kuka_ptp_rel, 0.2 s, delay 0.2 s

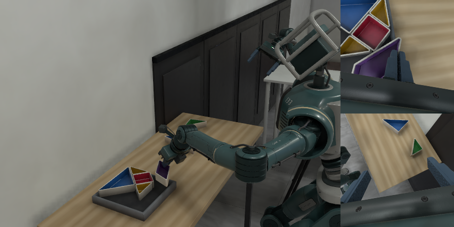R joints 11 70 50 116 -64 107 -40, 315 -380 322, 51 54 -67, 86 -36 36, 110. L joints 104 72 -107 110 -95 49 13, 523 292 111, 53 -28 -80, -46 -89 0, 3. Torso joints 303. Base. Camera -2 1430 841, 37 -84 -39, -92 -39 -3

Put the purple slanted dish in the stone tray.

L: PTP_REL {A1 -2.71, A2 0.36, A3 1.78, A4 -7.75, A5 11.04, A6 3.13, A7 -19.46}
L: GRIP(0.2)
